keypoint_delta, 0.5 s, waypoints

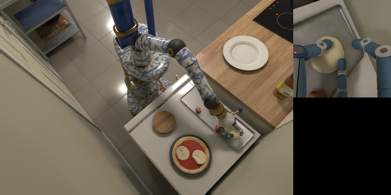R 376 1098 273, 59 67 -45, -35 -29 -89, 40, tips 0 -28 146, 24 14 147, -25 14 147. Base. Camera 1135, -10 90 42, 99 11 0

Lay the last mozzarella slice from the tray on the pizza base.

R488500498506501521514499509t500499500i500500500m500500500 B500500500
